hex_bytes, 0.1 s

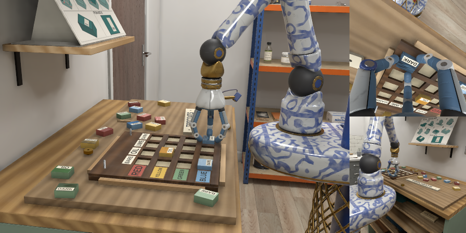R 114 363 1035, 1 100 -1, -14 0 -99, 44, tips 0 -30 146, 26 15 146, -26 15 146. Base. Camera 418, 1 28 96, 100 -3 0

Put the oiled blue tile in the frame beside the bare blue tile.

7FC8007C7800800800B09800800800800800800800800800800800800
